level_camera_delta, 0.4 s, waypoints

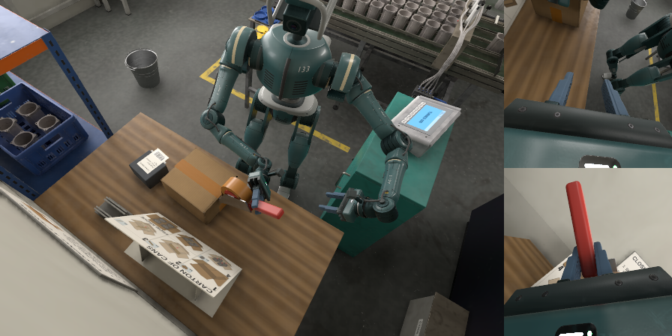R 53 848 366, -14 -28 -95, -40 -86 31, 22. L 310 900 419, -65 64 42, 55 0 84, 50. Base. Camera 1099, 4 85 52, 100 -4 0

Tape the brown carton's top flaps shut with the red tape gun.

R500531499505501507479 L500500501500500500500 B500500500
